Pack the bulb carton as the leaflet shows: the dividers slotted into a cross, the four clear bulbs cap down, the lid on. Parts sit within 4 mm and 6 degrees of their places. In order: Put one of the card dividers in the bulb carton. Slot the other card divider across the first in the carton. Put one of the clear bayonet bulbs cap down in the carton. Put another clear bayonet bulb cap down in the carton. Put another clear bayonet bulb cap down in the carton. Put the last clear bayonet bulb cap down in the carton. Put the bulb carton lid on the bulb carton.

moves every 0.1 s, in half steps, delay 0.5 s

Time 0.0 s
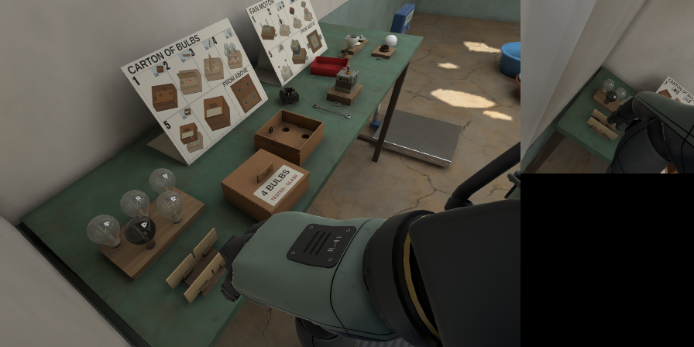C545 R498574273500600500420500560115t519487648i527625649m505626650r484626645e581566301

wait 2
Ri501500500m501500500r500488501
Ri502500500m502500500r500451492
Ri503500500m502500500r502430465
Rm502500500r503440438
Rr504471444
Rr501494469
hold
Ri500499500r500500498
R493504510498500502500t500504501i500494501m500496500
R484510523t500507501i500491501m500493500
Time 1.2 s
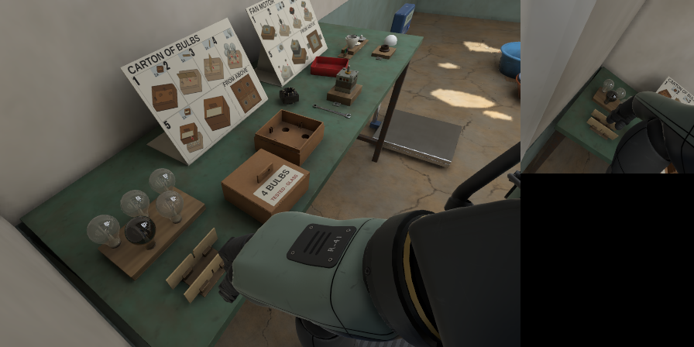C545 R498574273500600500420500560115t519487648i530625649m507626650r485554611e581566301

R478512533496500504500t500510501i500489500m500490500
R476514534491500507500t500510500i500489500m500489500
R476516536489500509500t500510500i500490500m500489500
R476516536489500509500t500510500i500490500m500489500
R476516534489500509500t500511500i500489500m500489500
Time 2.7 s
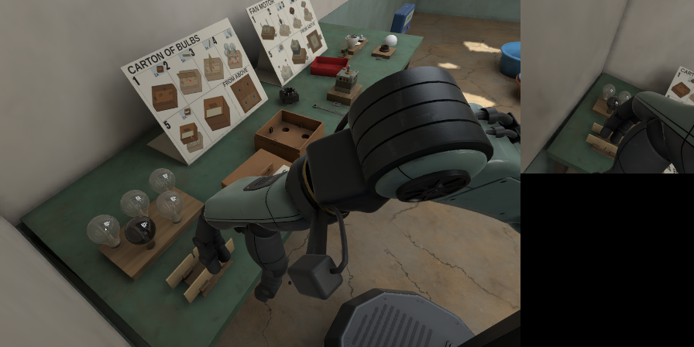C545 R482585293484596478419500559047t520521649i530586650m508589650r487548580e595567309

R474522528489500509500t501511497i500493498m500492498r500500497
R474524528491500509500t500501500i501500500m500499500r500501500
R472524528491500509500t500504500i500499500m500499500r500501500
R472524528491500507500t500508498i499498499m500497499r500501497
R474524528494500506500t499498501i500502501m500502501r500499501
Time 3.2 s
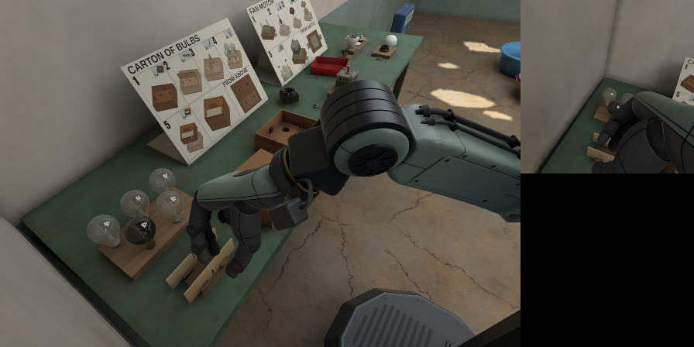C545 R475590300475591467419499559024t520534649i530576650m508578650r487548580e598567309

R474524528496500506500
R474526528496500506500i501504501
R476526528m500501500r500500501
R476524528502500502500
R478524529504500500500
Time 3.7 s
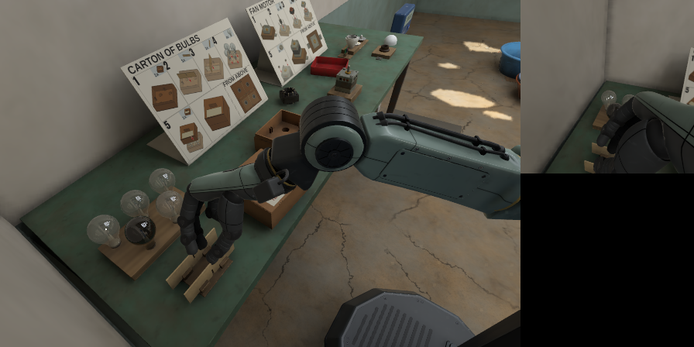C545 R468596308469585458419498558012t520541648i530572649m508573649r487549578e596567308

R482526529506500498500
R488526531506500496500
R496528534508500497500
R500528532508500499500
R502530524504500498500
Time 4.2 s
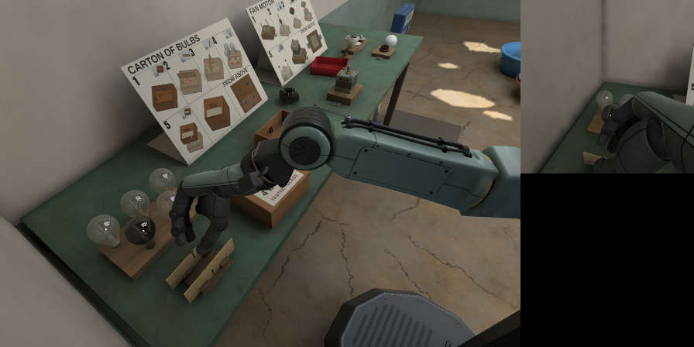C545 R460603316466583456418497557019t519537649i531575650m508575650r487548580e591567309

R503522516
hold
R500502500
hold
hold
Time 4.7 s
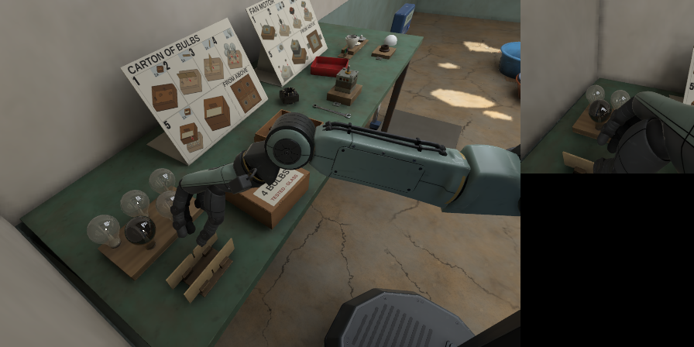C545 R458611325468586460418496557019t519537649i531575650m508575650r487548580e586567310

R500510500
R498526498
R498534498
R500536500
R500534500
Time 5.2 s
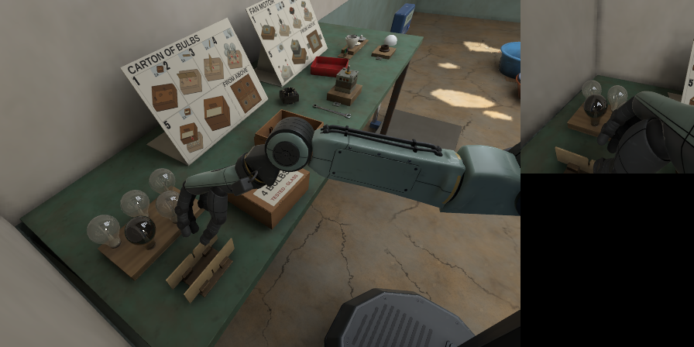C545 R458614327469586461418496557019t519537649i531575650m508575650r487548580e585567310

R500528500
R500518500
hold
hold
Rt500504500i500498500m500498500
